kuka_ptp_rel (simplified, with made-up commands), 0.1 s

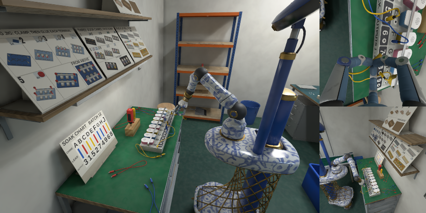R joints 28 52 -32 94 68 57 -75, 480 -333 96, 39 22 -89, 87 -41 28, 2, tips 0 -8 133, 7 4 129, -8 7 133. Torso joints 590. Base. Camera 286 1028 837, 23 -87 -43, -97 -26 0

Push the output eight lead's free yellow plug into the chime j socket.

PTP_REL {A1 -3.87, A2 -0.34, A3 -2.98, A4 -1.65, A5 -5.04, A6 -0.95, A7 2.98}
GRIP(0.0)
SET_middle({middle_x 1.0, middle_y -0.5, middle_z -0.4})
